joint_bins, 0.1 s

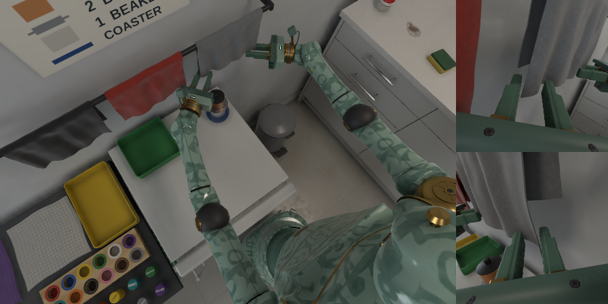R joints 66 19 -20 35 132 -65 -69, 750 -215 1091, 64 77 -1, 77 -64 0, 20. L joints 67 -2 -27 38 114 -39 -70, 751 -26 1102, 62 -78 0, -78 -62 0, 27. Torso joints 352. Base. Camera 299 198 1795, 25 -18 -95, -57 -82 0

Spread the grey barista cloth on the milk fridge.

128 128 128 128 128 128 128 47 128 128 128 128 128 128 128 56 128 128 128 128
